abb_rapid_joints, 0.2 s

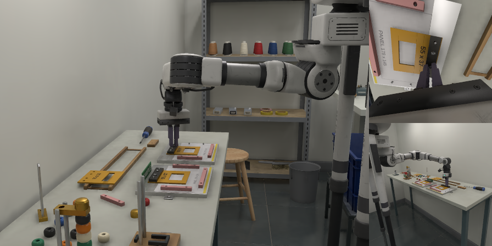R joints -22 96 100 102 87 78 167, 687 -240 37, 1 0 -100, 92 40 1, 8. Torso joints 669. Base. Camera 429 1196 425, 15 -97 -21, -99 -15 -1
MoveAbsJ [-21.9,95.6,100.3,102.2,87.0,78.4,166.8], vmax, fine, tool0;
g_MoveTo 7.6;
Set_torso [669.4];
Set_base [0.0,0.0,0.0];

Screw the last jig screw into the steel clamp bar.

MoveAbsJ [-22.0,95.7,100.3,102.4,87.0,78.5,166.7], vmax, fine, tool0;
g_MoveTo 22.6;
